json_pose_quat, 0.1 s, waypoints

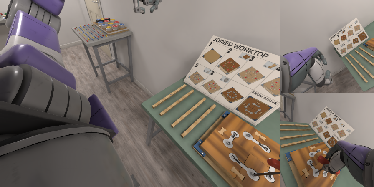R 438 -139 172, 2 3 -100, 90 44 3, 13, tips 15 33 124, 21 61 125, 4 60 125, -13 58 121. L 397 401 408, 0 0 -100, -100 0 0, 12, tips 18 -28 106, 18 -66 108, 6 -43 74, -10 -40 65. Base. Head 53 49. Camera 115 62 505, 39 52 -76, 80 -60 0
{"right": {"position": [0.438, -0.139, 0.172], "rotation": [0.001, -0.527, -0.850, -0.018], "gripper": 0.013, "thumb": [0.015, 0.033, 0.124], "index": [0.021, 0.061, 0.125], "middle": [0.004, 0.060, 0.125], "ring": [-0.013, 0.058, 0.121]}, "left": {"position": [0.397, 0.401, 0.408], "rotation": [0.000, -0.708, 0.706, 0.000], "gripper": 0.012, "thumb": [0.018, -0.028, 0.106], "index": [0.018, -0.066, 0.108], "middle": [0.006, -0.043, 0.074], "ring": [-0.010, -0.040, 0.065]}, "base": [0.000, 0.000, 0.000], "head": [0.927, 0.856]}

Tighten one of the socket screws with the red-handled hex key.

{"right": {"position": [0.435, -0.142, 0.173], "rotation": [0.004, -0.396, -0.918, -0.018], "gripper": 0.000, "thumb": [0.015, 0.049, 0.118], "index": [0.021, 0.052, 0.122], "middle": [0.004, 0.058, 0.124], "ring": [-0.012, 0.055, 0.120]}, "left": {"thumb": [0.018, -0.027, 0.107], "index": [0.018, -0.065, 0.108], "middle": [0.006, -0.044, 0.073]}, "head": [0.925, 0.856]}
